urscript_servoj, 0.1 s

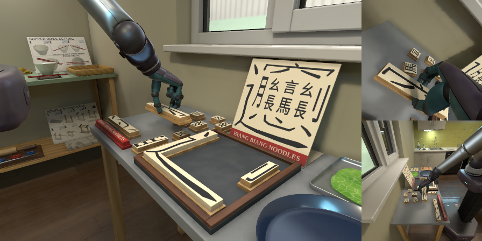R joints -52 53 -51 122 -48 -30 80, 506 69 89, 0 0 -100, 100 0 0, 32, tips 16 22 125, 24 69 126, 7 69 125, -10 43 56, -22 42 51. Torso joints 673. Base. Camera 146 -486 288, 56 75 -35, 80 -60 -1
servoj([-0.9142, 0.9333, -0.8885, 2.1308, -0.8327, -0.5203, 1.3898])
rq_move(170)
set_thumb([0.016, 0.022, 0.125])
set_index([0.024, 0.069, 0.126])
set_middle([0.007, 0.069, 0.125])
set_ring([-0.010, 0.043, 0.056])
set_little([-0.022, 0.042, 0.051])
set_torso([0.673])
set_base([0.000, 0.000, 0.0000])

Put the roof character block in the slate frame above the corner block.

servoj([-0.7100, 0.9707, -0.9174, 2.0765, -0.9382, -0.6510, 1.3511])
rq_move(209)
set_thumb([0.018, 0.041, 0.120])
set_index([0.023, 0.058, 0.124])
set_middle([0.005, 0.061, 0.123])
set_ring([-0.011, 0.043, 0.055])
set_little([-0.021, 0.042, 0.051])
